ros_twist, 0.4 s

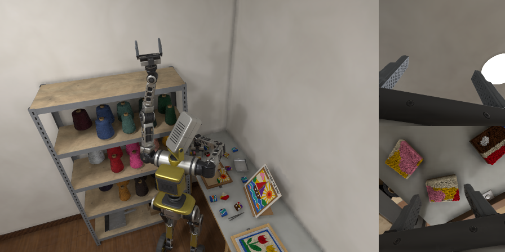R 502 -3 42, 0 0 -100, 25 -97 0, 74. L 110 142 1155, -8 -5 100, -58 81 -1, 110. Base. Camera -975 -481 1473, 77 29 -58, 33 -94 -3

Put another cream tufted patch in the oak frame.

right_twist: {linear: {x: 0.002, y: -0.003, z: -0.031}, angular: {x: 0.00, y: -0.01, z: -0.01}}
right_gripper: {position: 0.070}
left_twist: {linear: {x: 0.000, y: 0.000, z: 0.000}, angular: {x: 0.00, y: 0.00, z: 0.00}}
left_gripper: {position: 0.110}
cmd_vel: {linear: {x: 0.000, y: 0.000}, angular: {z: 0.000}}
